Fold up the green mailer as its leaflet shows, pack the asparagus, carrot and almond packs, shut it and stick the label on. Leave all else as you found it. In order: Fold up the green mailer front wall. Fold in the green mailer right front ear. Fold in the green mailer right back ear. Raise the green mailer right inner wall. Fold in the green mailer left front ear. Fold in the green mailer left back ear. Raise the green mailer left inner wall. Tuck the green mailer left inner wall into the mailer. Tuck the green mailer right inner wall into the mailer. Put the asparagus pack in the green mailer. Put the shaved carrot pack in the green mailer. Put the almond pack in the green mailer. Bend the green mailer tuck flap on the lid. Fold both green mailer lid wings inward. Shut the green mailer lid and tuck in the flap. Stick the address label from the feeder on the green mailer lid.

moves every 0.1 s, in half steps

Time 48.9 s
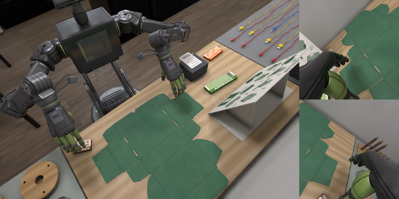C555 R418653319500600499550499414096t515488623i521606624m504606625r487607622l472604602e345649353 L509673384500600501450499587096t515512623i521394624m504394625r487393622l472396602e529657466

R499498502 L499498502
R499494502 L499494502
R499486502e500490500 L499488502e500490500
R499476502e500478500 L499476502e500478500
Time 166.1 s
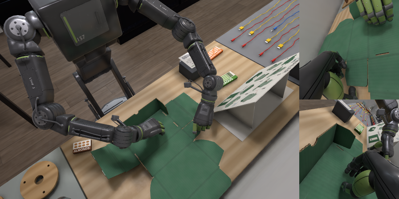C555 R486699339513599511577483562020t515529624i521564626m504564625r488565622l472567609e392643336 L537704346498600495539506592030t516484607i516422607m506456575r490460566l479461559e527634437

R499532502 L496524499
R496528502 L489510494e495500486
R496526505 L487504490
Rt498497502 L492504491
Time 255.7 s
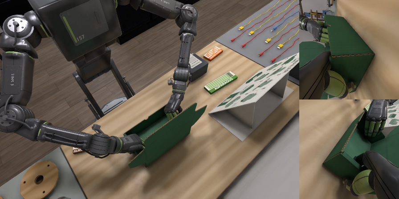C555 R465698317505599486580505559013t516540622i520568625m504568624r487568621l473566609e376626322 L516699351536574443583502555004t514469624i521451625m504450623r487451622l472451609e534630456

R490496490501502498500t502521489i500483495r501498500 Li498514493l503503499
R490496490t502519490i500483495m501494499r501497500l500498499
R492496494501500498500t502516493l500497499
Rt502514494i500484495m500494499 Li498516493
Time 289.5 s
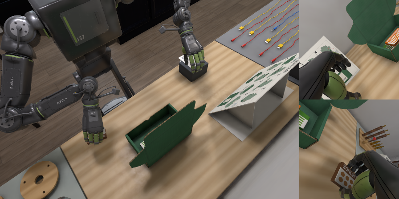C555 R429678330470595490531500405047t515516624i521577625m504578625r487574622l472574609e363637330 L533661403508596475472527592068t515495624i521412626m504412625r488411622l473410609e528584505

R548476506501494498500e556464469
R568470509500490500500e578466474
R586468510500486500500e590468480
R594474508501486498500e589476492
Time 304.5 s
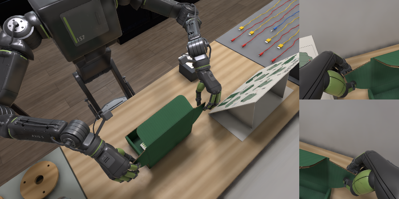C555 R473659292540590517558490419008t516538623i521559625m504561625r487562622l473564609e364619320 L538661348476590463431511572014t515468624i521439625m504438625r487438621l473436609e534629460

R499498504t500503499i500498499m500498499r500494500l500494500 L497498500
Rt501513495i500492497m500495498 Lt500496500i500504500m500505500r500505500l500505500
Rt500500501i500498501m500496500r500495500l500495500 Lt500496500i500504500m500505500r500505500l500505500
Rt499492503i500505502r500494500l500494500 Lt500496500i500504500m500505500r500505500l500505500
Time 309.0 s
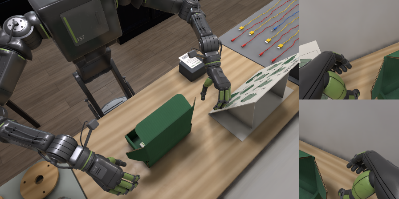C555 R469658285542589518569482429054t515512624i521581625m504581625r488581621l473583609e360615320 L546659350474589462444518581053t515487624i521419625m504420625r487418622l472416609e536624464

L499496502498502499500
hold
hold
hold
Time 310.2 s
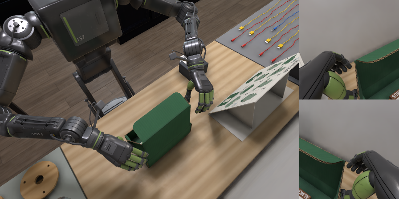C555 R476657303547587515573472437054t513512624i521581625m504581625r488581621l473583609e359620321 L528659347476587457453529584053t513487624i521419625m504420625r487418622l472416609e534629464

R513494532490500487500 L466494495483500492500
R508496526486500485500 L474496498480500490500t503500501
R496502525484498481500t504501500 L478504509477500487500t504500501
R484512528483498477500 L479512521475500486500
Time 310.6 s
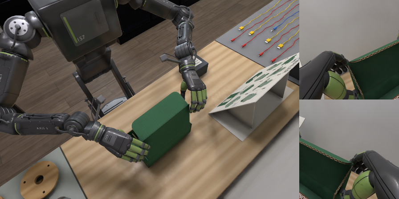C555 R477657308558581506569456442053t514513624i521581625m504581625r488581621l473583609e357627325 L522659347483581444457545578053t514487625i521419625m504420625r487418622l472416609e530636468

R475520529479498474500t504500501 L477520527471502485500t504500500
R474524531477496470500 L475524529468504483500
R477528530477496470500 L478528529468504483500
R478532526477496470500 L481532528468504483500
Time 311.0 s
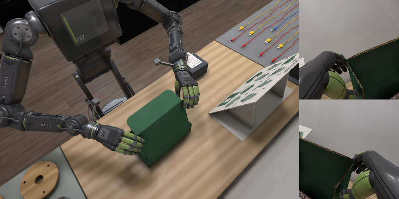C555 R472661314574567496558433453053t515513625i521582625m504581625r488581621l473583609e349643339 L518663352490567427467567566053t516487624i521419625m504420625r487418622l472416609e518648478

R477534523478494473500i500499500 L482536527469506484500
R476536522480492480500t502500500 L484536528476508485500
R472532524487488498500 L483532530497512488500
R471528525494488518500i500498501 L482528534516510489500i500502500
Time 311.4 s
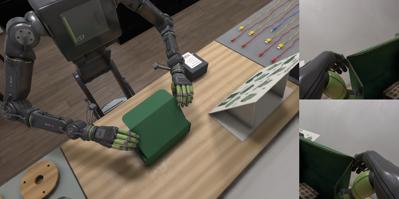C555 R467668319579561494556424467053t516513625i521582625m504581625r488581621l473583609e345652352 L514670358490561421479576561054t517487624i521417625m504420625r487418622l472416609e507654484

R472522527500498530500 L480522533528502493500t500501500
R477518527503508532500t501499500 L477522530532492497500t498500500i499504501
R479520527506510535500t499500500i500496500 L477520523534490501500
R483520522512510534500t498500499 L481520518535490504500i499505500e538470493
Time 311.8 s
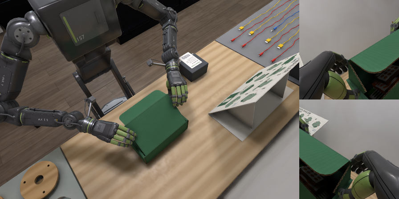C555 R461673324561579493571441461054t517513625i521583626m504581625r488581621l473583609e339643345 L509676365494578438476560577054t515487624i521418626m504420625r487418622l472416609e513648489

R488518516513508530500i500495499 L486518515532492504500i500505500e537472488
R490516513509506524500e509470469 L489514512526494505500
R494508508504502515500i500496499e507480480 L494508508515498504500
R494500501 L501500506
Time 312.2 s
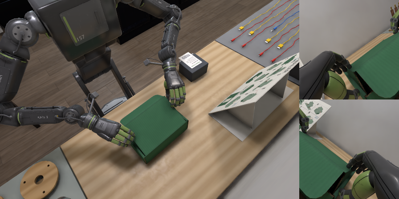C555 R460677326549587496577455456053t515513624i521580625m504581625r488581621l473583609e341638339 L508679367494587450472546584053t515487624i521419626m504420625r487418622l472416609e518644486

R481494486499498494500 L518494513496502499500i500503499
R469486469496498489500t500505500i500498500m500496500r500495500l500493500 L537488523490502497500t500506500i500497499m500494500r500494500l500495500
R470476460494500491500i500501500 L546484522491502496500t500518500i500481500m500482500r500482500l500485496
R481466458495504496500m500496500r500495500l500494500 L549482515499502494500t500519500i500477500m500478500r500478500l500482494
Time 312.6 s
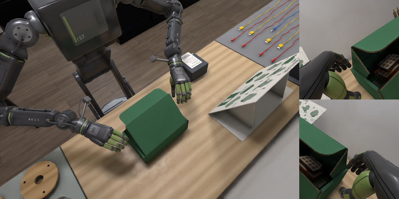C555 R454673319553584493575449457047t515517624i521579625m504578625r488577621l473577609e336634339 L516676371495584446474551582074t515498625i521409626m504408626r487407622l472406608e520639491

R502450461496514509500t500504500m500496500r500495500l500497500 L546484495512500494500t500517499m500483500
R518434466497522520500m500496500 L544486481526498492500
R526430469501524526500t500503500m500496500r500498500 L545486477534498491500i500496499m500497500
R527428471499524527500t500506499i500496500m500499500 L543486477534500491500
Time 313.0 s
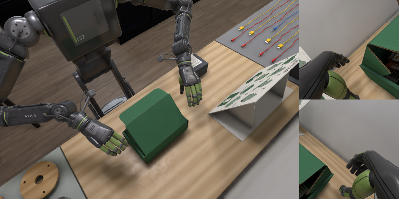C555 R458660311539591485574460445041t515520624i521580625m504573625r488573621l473575609e342628332 L527674368501593464476535591096t515510624i521397625m504396625r487396622l472399604e530628483

R533424480498522526500t500502500m500499500 L537488475531506489500
R539422492497516523500i500495500e594480456 L530488470527514488500
R548426516498502516500i500496500e588476464 L521492469518522489500
R557436541498488506500t500502500i500499500e581482476 L511498468510530490500
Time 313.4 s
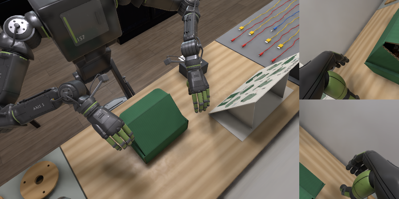C555 R467644312524595482575470441037t515522624i521574625m504573625r488573621l473575609e361624323 L534673362506598481490520598096t515510624i521396625m504396625r487396622l472399604e536623471

R562446557497482500500t501512498i500495500m500497500 L507500470506534489500
R562458567498480499500t500502500i500499500m500499500 L506500472506534489500
R560472573500482497500t500507499i500495500m500497500 L506498472506534489500
R558490579500486497500t499492501i500501500m500502500 L505500471506534489500e505486454
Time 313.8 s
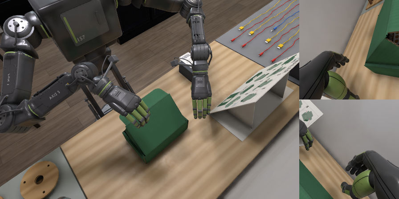C555 R481636327527595484582469452027t516528623i521571625m504570625r488573621l473575609e377623321 L536674355509598484517515597096t515510624i521396625m504396625r487396622l472399604e538621462

R556502582498490496500 L506500469504534491500
R552510580498492496500i500502500 L506500469504534491500
R546512572500492497500 L505502471506534489500
R535506559500494497500e551508516 L505500471504534488500
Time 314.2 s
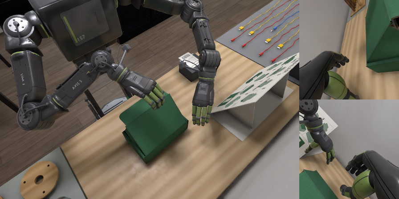C555 R493638343530594485584467458037t515521624i521573625m504573625r488573621l473575609e393627325 L538675348512598485543508590096t515510624i521396625m504396625r487396622l472399604e538619451

R517502533 L505500471504534488500
R503498510 L505500471506532489500
L502498474504528491500
L502498481503524492500
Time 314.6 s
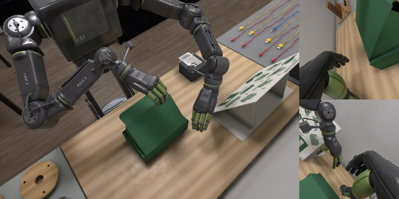C555 R495639346531594485584466458037t515521624i521573625m504573625r488573621l473575609e396628326 L539675342515598486563502578096t515510624i521396625m504396625r487396622l472399604e535620440

L502498491
hold
R498498503 L499498502500500500500
hold
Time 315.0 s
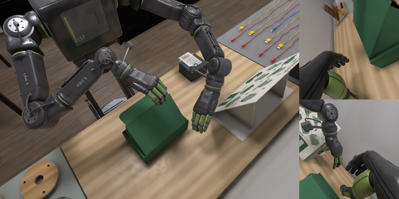C555 R495639346531594485584466458037t515521624i521573625m504573625r488573621l473575609e396628326 L540676341516598486565501576096t515510624i521396625m504396625r487396622l472399604e535620437

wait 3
R496496499
hold
hold
L497496500
hold
hold
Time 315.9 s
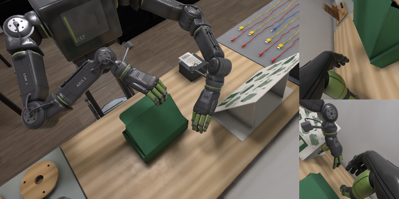C555 R494639346531594485584466458037t515521624i521573625m504573625r488573621l473575609e396628326 L540676341516598486565501576096t515510624i521396625m504396625r487396622l472399604e535620437

R488518513
R479540524
R475548529
R475546529
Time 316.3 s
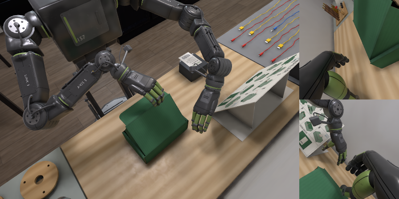C555 R491646350531594485584466458037t515521624i521573625m504573625r488573621l473575609e393633328 L540676341516598486565501576096t515510624i521396625m504396625r487396622l472399604e535620437

R477546527
R478546526498498499500 L493500500500502500500
R481542521494500491500 L469504484500508500500
R482534517492500484500e464530515 L441510468500516500500
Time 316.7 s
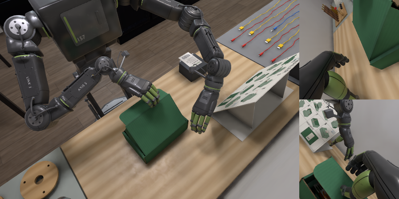C555 R487656355534593483583463459037t515521624i521573625m504573625r488573621l473575609e388640332 L537676340515598485567501574096t515510624i521396625m504396625r487396622l472399604e534620435

R483528512490500480500e462526514 L421516455500522497500
R488522506492500481500t500500501 L416520452500522497500
R494514505497500488500t500499501 L425534460500516500500e467516450
R497508500498500493500 L441550475500508500500e471520465
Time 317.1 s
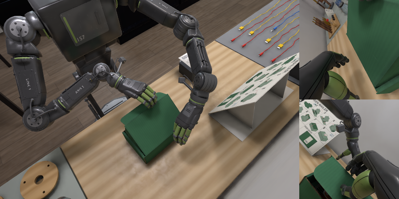C555 R485661357545587479578450462035t515522624i521573625m504573625r488573621l473575609e381645335 L520682330513598483578500563096t515510624i521396625m504396625r487396622l472399604e528623424

R502516497496500492500 L458540496
R506528492494500488500 L470522513
R510532487492500484500 L485508514
R510532483492500484500
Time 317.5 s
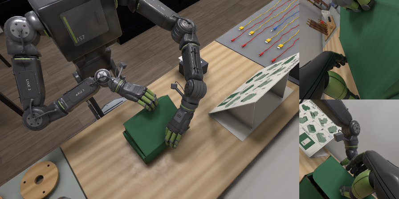C555 R487665355552582475573442464038t515520625i521573625m504573625r488573621l473575609e377648337 L514688330514598482578500563096t515510624i520396624m504396625r487396622l472399604e526626424

R508532483492500484500
R504532488492500487500 Li502500500
R497534500492502487500t499502499e483520522 Li503500500
R490532510494502488500t498502499
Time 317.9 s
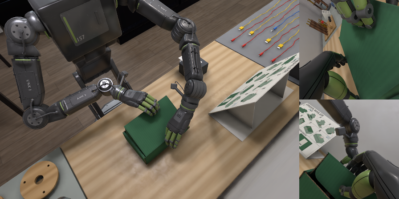C555 R488672353560574471567433468039t516520625i521573625m504573625r488573621l473575609e373652342 L514688330513598483578501563096t515510624i519396624m504396625r487396622l472399604e526626424

R486526515500500500500t498503499
R489518514506500512500t499505499r500496500l500495500 L500496503t500492501i502507502m500506500r500506500l500505503
R492516514508500519500t499509499i500494499m500498500 L512478501t500486501i501515501m500512500r500512500l500510505
R492518514508498519500t500507499 L526458499500502500500m500512500r500512500l500510504
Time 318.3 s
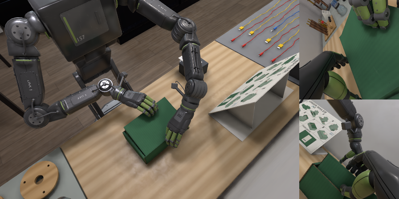C555 R485677356555579473571438465036t515524624i521575625m504574625r488570621l473572609e372653343 L515687330513598483578500563086t515503625i521403626m504401625r487401622l473404606e526626424

R493528512506498515500i500495500 L531448499t500490500i500510500m500512500r500511500l500511503
R494538511504500511500t500503500i500496500r500498500 L528452499t500490500i500510500m500512500r500512500l500513501
R494542508m500497500l500499500 L517472500t500489500i500511500m500512500r500512500l500514500
R498546503m500496499e498508509 L506490499t500490500i500510500m500512500r500512500l500511500
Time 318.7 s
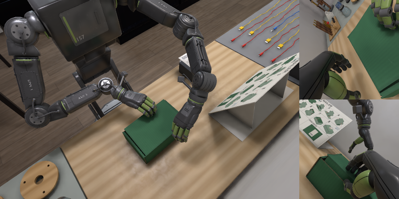C555 R484681358550583476575444464022t513537620i521574626m504575626r488568621l473570609e373654344 L520678330513598482578501562057t515490625i521418626m504417625r487417622l473420609e528622424

R503540500t502490503m500496499 Lt500491500i500511500m500512500r500512500l500505500
R504536498t503485505i500497500r500499500 Lt500491500i500505500m500511500r500507500l500505500
Ri500498500r500499500 Lt500492500i500506500m500505500r500505500
Rt503483506 Lt500496500i500504500m500503500r500503500
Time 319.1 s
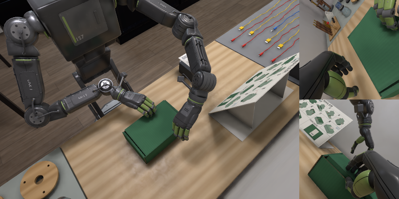C555 R483683359551583475574444464019t512542618i521574626m503576626r488569622l473570609e372654344 L520677330513598483578501562035t515479625i521427626m504430626r487427622l473428609e528622424

Rt503482506 Lt500499499i500503499r500503500
R505528496m501496499 Lt500494498i500505499m500503499
R504508501504500508500i500498499 Lt500498500i500501500m500501500
R503484502506500509500
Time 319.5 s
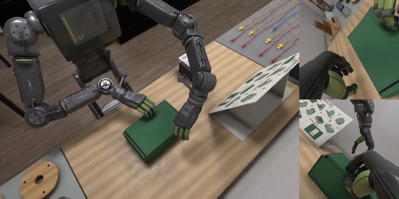C555 R483682359549584476576446464019t513540619i521574626m504574625r488568622l473570609e373654343 L520678330513598483578501562027t515474624i521432625m504432625r487430622l473428609e528622424

R501464506504500508500t502483506 Lm500499500
R496452505502500504500t500491502r500505500l500505500e513484482 Lt500501500
R492466507t500496501e510488487
R495486504
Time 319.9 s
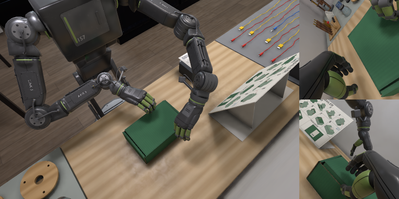C555 R483676360545587478578450463035t515522624i521572625m504572625r488572622l473573609e375651340 L521678330513598483578501562030t515476624i521431626m504431625r487430622l473428609e528622424

hold
hold
hold
L499498502
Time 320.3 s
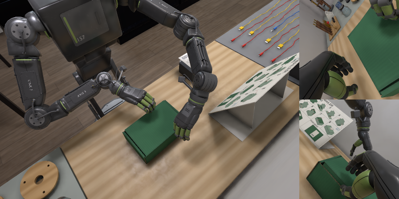C555 R483675360545586478578450463036t515521625i521572625m504572625r488573622l473575609e375651340 L521678329513598483578501562030t515476624i521431626m504431625r487430622l473428609e528622424

hold
Le490518497
L499498502e482532494
Le479534494
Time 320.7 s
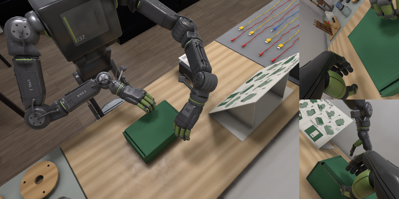C555 R483675360545586478578450463036t515521625i521572625m504572625r488573622l473575609e375651340 L521678330513598483578501562030t515476624i521431626m504431625r487430622l473428609e526625424

L499498502e478534493
Le476532492
L499498502e474530491
R499500502 L501498506t500501500i500499500m500499500r500499500l500499500e476530495
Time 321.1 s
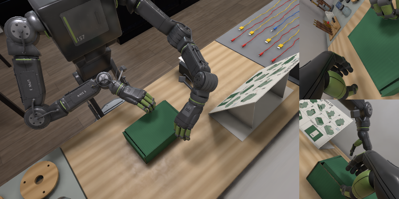C555 R483675360545586478578450463036t515521625i521572625m504572625r488573622l473575609e375651340 L521678330513598483578501562030t515476624i521431626m504431625r487430622l473428609e522632423

R501516498500500497500 L501490531493492502500e497538538
R505534496496500495500 L503480562485482504500
R504542498496500495500 L507474590481476506500
R503540500496500495500 L505470602478474509500
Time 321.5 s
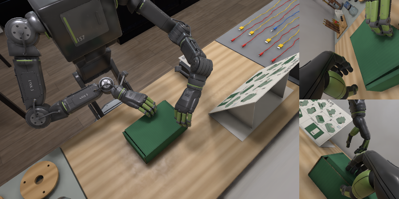C555 R484683359548584477576446464036t515521625i521572625m504572625r488573622l473575609e374653343 L522674344512596473569511572032t515477624i521430626m504430625r487429622l473428609e524641440

R501532498498500496500 L505472606477474507500
R500524500 L505474606478474509500
R500514500m499501501 L504478604478476509500
R498510499 L504482604478478509500
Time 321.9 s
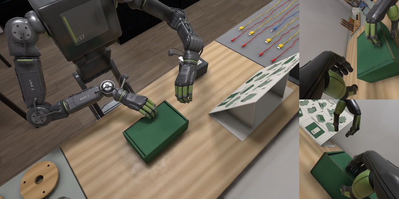C555 R484686359550583476575444464036t515521625i521572625m504572624r488573622l473575609e373655345 L523668367513590459553528580032t515477624i521430626m504430625r487429622l473428609e524643473

L505486599481480508500
L504488591485482506500
Rm500500503 L504490584486482505500
L504492578488484506500e466446595
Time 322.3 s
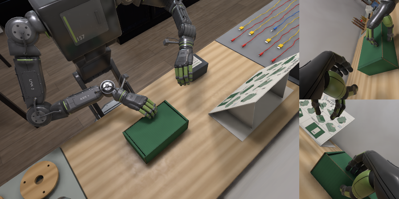C555 R484686359550583476575444465036t515521625i521572625m504572625r488573622l473575609e372655345 L524665387516585450540541582032t515477624i521430626m504430625r487429622l473428609e519632501

L502494574488486506500e440482580
Rm500501502 L504494581485484506500e393532575
L508494596485480506500e356552571
L507494606484480505500e343540559
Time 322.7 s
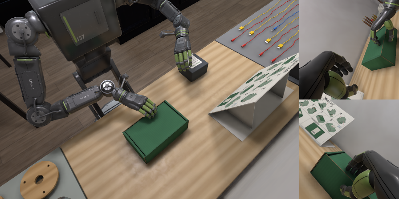C555 R484686359550583475575444465036t515521625i521572625m504572625r488573622l473575609e372655345 L525662406519580443527552581032t515477624i521430626m504430625r487429622l473428609e497635518

Rm501502502 L508494609482480507500
L506494608482478507500
L506494605482478507500
Rm500501501 L506494605482480507500
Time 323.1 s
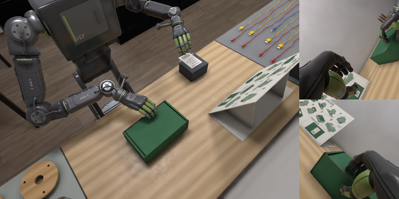C555 R484686359550583475575444464036t515521625i521572625m504573626r488573622l473575609e372655345 L527660430526572436512564576032t515477624i521430626m504430625r487429622l473428609e464640524

Rm500501501 L507498603481480508500
L505512596480476510500
L502528590477474510500
L501546571476474509500
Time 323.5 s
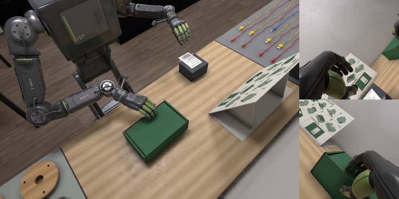C555 R484686359550583475575444464036t515521625i521572625m504573625r488573622l473575609e372655345 L528663452534563431494575566032t515477624i521430626m504430625r487429622l473428609e444643518

L500566553476474509500
R502486497504500505500e509488484 L499580537476472509500
R500452497506500509500t500503500i500499501r500497500l500497500e517476470 L498588526476472509500
R498428483505490514500t500506500i500497501m500499500r500495500l500495500e511454448 L497582518478476509500e485530456
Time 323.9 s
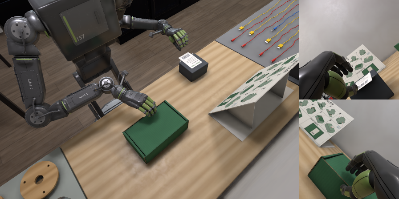C555 R484679359547586478578448464035t515523625i521572625m504574627r488572622l473573609e374653342 L528680460545553428477585548032t515477624i521430626m504430625r487429622l473428609e435651505

R489426464504478518500t500505500i500496501m500499499r500495500e497426428 L496568515482482507500e496514482
R485434451504472518500t500502500i500499500m500496499e484408422 L496542509489488504500e501504496
R484446445502470517500t500507499i500496499m500494499e476400429 L496516502
R484466442502468517500t500501500i500498500m500498500 L498502499
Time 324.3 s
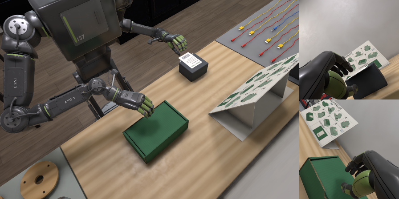C555 R481667348538592488590460481025t515529624i521568625m504569625r488568622l473570609e372634327 L528688462549549428472587540032t515477624i521430626m504430625r487429622l473428609e434653502

R485482444502468517500t500505499i500495499m500499499
R487496445504468518500t500497500i500499500m500498500
R487508445504468518500
R487512450502472514500
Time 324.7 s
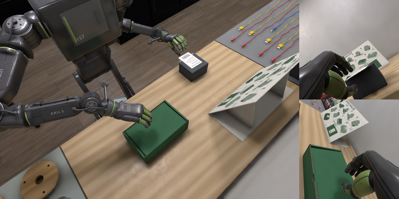C555 R477667336528596497596473504024t515527624i521566625m504567625r488568622l473570609e369613318 L528687461549549428472587540032t515477624i521430626m504430625r487429622l473428609e434653502

R491512463502478511500i500501500e516420482
R491512468503482510500
R493510467503484510500e526436492
R493508467500484510500e522468497
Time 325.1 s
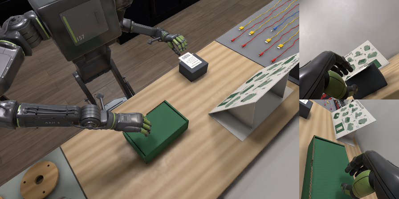C555 R475670329521598501596480517025t515527624i521567625m504567625r488568622l473570609e374598315 L528687461549549428472587540032t515477624i521430626m504430625r487429622l473428609e434653502

R493508470500484510500e507508500
R492508471501482508500e496530502
R489508464502478511500
R488508456502472514500
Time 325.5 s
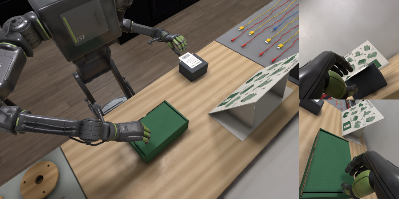C555 R473672321512599505594488531025t515527624i521567625m504567625r488568622l473570609e375602315 L528687461549549428472587540032t515477624i521430626m504430625r487429622l473428609e434654502

R489504449501468516500
R488502446501468516500
R489498452501470516500
R490496460500474513500
